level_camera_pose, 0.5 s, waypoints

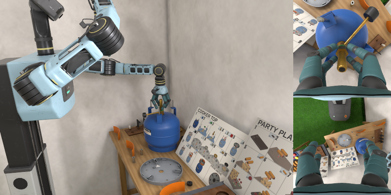R -180 128 1050, 0 100 0, -9 0 100, 112, tips 19 -66 131, 19 66 131, -19 66 131, -19 -66 131. L 58 509 1384, 0 100 0, -84 0 54, 22, tips 18 19 131, 19 -19 131, -19 -20 131, -19 19 131. Base. Camera 1466, -2 31 95, 100 5 0
R455532513500600500491500600112t500500500i500500500m500500500r500500500 L514627596500600500416500554022t500500500i500500500m500500500r500500500 B500500500

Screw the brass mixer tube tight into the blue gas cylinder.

L514627596500600499421499439022i500499500
